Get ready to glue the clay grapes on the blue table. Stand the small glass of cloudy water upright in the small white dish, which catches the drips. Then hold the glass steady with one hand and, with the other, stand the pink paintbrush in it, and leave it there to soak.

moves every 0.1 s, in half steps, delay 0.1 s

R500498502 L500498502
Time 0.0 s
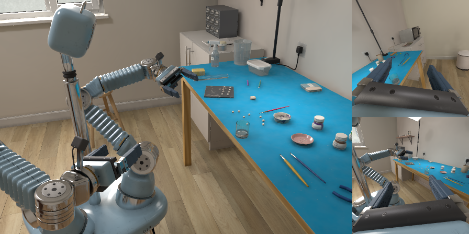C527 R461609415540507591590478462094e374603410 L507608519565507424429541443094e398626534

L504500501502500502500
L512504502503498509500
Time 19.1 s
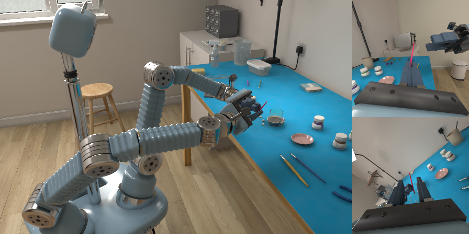C527 R564617486577499564551561440034e441621426 L571627506546493411416529454004e479598527

hold
L498496500
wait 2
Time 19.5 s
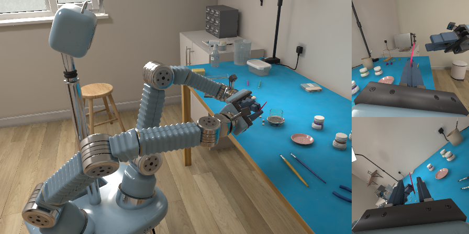C527 R564617486577499564551561440034e441621426 L571627506545493411416529455004e479598526

R503496507
R512496514
R528496527
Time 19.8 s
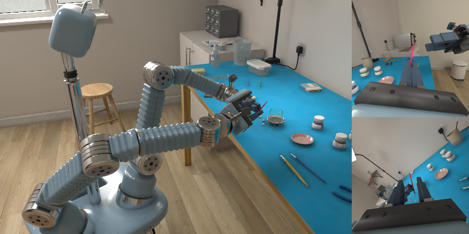C527 R564616486577499564551561440034e442621427 L571627506545493411416529455004e478598526

R537496534
R537496536
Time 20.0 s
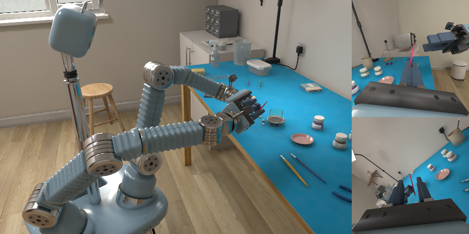C527 R566616488576500564551561440034e444622430 L571627506546493411416529454004e478598526

R530494529 L498496500500502498500
R523494520
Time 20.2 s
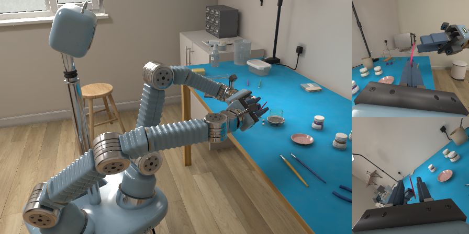C527 R571617492576500565551561440034e448625436 L571627506546493411416529454004e478598526

R518496517
hold
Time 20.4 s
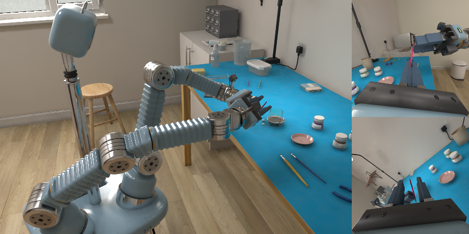C527 R573616494576500565551561440034e451628440 L571627506545493411416530455004e479598527

hold
hold
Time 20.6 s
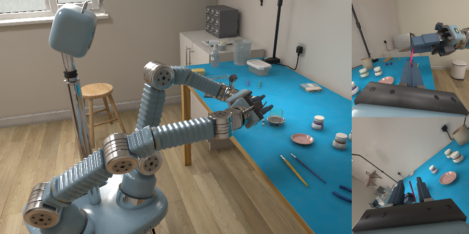C527 R575617495576500564551561440034e452630442 L571627506545493411416530455004e479598527

R496496501500500500466
R498496502
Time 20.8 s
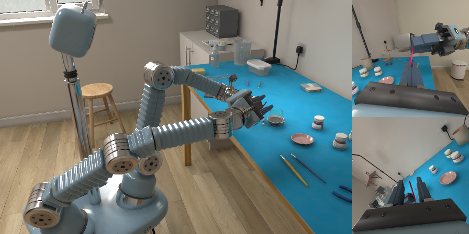C527 R575616495577500564551561440034e452630442 L571627506545493411416530455004e479598527

hold
hold
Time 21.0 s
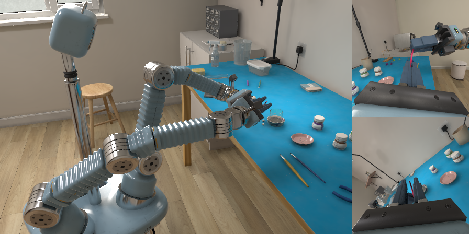C527 R575616496576500564551561440011e452630442 L571627506545493411416530455004e479598527

hold
hold
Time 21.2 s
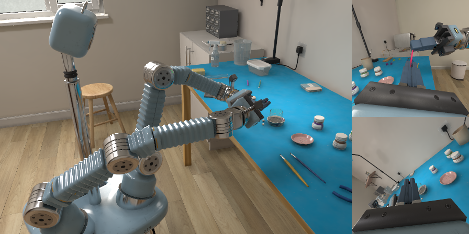C527 R575616496577500564551561439002e452630442 L571627506545493411416530455004e479598527

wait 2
R494494501
R492494501
hold
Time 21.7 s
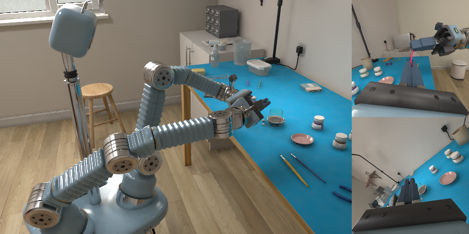C527 R575616496577500564551561439002e452630442 L571627506545493411416530455004e479598527

R494494501
hold
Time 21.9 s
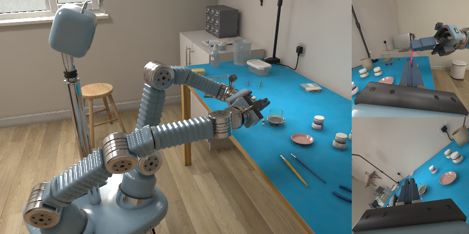C527 R575616496577500564551561439002e452629442 L571627506544492411416530455004e479598527

hold
L498496500500500500500
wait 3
L498498500500500500526
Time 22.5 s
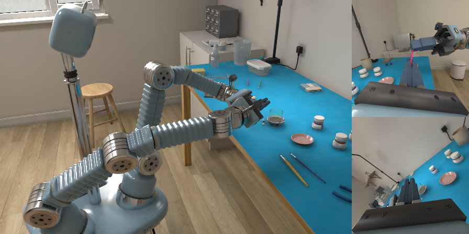C527 R575616496577500564551561439002e452629442 L571627506544492411415530456004e479598527

hold
hold
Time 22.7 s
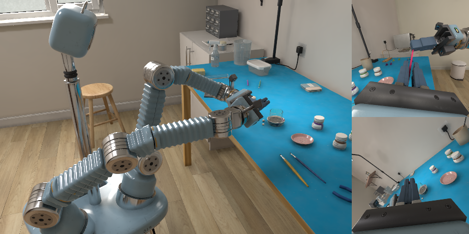C527 R574616496577500564551561440002e452629442 L571627506544492411415530456021e479598527

hold
L495496503
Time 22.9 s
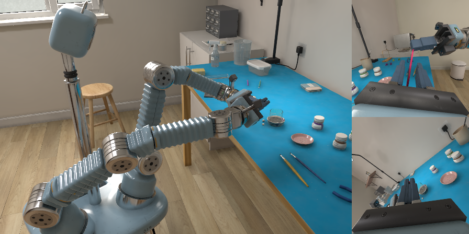C527 R574616496576500564551561440002e452629442 L571627506544492411415530456030e479598527

L492498515500498500500
L487500532502498502504
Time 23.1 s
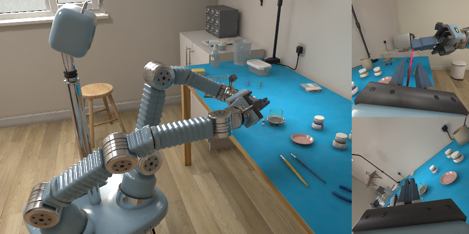C527 R574616496576500564551561440002e452629442 L571627506544492411415530455030e479598527

L483502558505500505500
R498496502498500498500 L487502579511502510511
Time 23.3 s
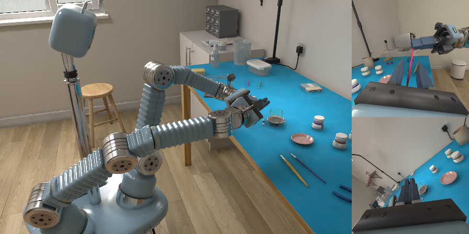C527 R574616496576500564551561440002e452629442 L570628510545493411416529455034e479598527

R499490508497502493500 L507504586515502519500
R499482518494506489500 L528504579521500524511
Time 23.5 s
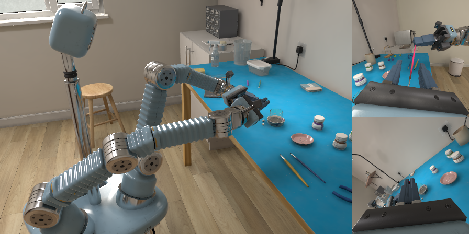C527 R574616496577500564552560439002e452629442 L569628519545499411414527457045e480599528

R499470532487510482500 L539506571524500526500
R499462546482514475500 L542508565526500528511
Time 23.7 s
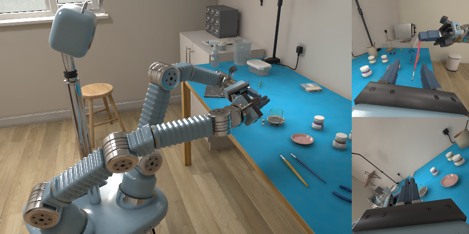C527 R575614498578498563553556436002e452629443 L572629526544510411412523459056e484601531

R500462553480516471500 L543510561526500528500
R501466555479516468500 L545514560526498528512
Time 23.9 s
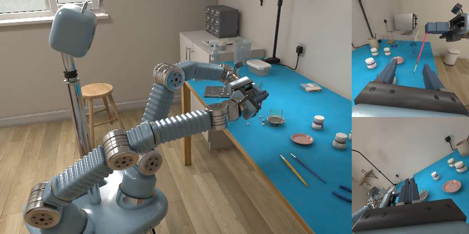C527 R575610503581495559554547430002e452629446 L577630533542522412409517461067e488603535

R501474555479516468500 L546516554526498526500
R501480555478518470500 L547518550524498526511
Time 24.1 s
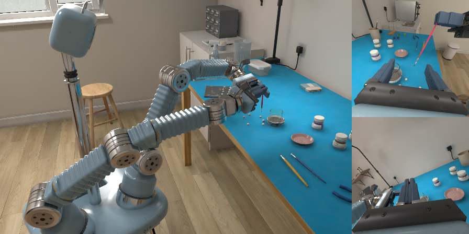C527 R575608508583490555555536424002e452630449 L581632539539534415408512462079e494606539

R501488557478518470500 L547518550525496524500
R499494557478518470500 L543516545523496522503
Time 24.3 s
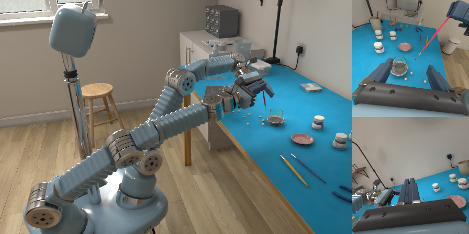C527 R576606514585486551553524418002e454632452 L586634544536545418407506463090e500611543

R500498551478518470500 L531510531518498517500
R501500545480518473500 L519506519511498510500
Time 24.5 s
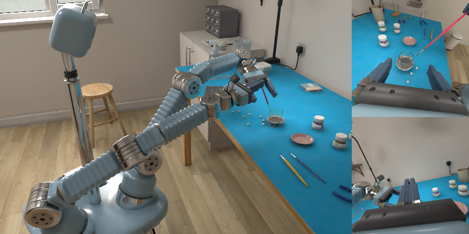C527 R576606520586481547549513414002e457637454 L591636548533554422408502462093e506617546

R498502536485514477500 L507500509
R496502524492508485500 L501496504502500500500
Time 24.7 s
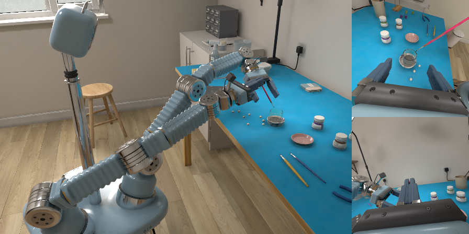C527 R576607524587477543545502411002e459642457 L592637550532557424408500462093e510621548

R496500510497504493500
hold
